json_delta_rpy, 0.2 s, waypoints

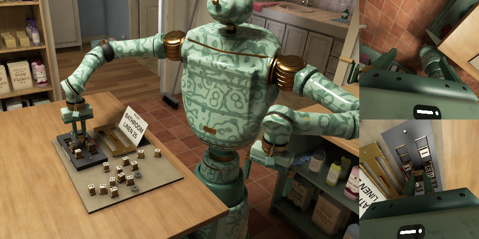R 461 -419 97, -1 1 -100, 89 -45 -1, 20. L 395 322 182, 0 0 -100, 0 -100 0, 110. Base. Camera 1166 506 799, -73 -47 -49, -56 83 4

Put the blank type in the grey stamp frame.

{"right": {"position": {"x": 9.7, "y": -53.2, "z": -8.6}, "rotation": {"roll": -0.5, "pitch": -0.2, "yaw": 5.5}, "grip": 0.08}, "left": {"position": {"x": -0.1, "y": -0.4, "z": -0.5}}, "base": {"forward": 0.3, "left": -0.2, "turn_left": 0.1}}
